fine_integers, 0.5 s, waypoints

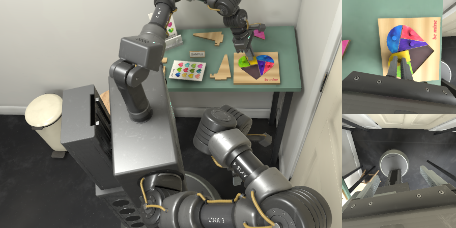R 276 -155 258, 0 0 -100, 0 -100 0, 110. L 505 421 38, 30 -17 -94, -51 -86 0, 11. Base. Camera 173 -572 1152, -4 57 -82, 98 -14 -15
27581,-15501,25758,-31399,-6,-3,11000,50509,42129,3825,29002,-7973,5151,1056,0,0,0

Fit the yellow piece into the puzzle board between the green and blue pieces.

27574,-15515,25755,-31399,-6,-4,11000,50520,42064,3243,28999,-7975,5155,0,1,0,-1
